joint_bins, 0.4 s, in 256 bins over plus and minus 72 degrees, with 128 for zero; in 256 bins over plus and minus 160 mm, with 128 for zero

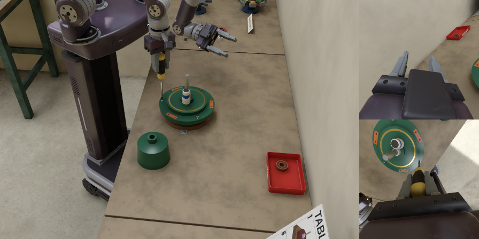R joints -21 3 36 115 1 27 -138, 325 -86 221, -2 0 -100, -38 -93 0, 30. L joints -3 25 73 101 1 -105 -40, 450 173 214, 100 -4 -7, -7 -76 -65, 56. Torso joints 787. Base. Camera 1014 -917 944, -44 60 -67, 81 59 -1

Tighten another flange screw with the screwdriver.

127 130 129 127 126 127 85 56 128 128 128 128 128 128 128 151 128 128 128 128
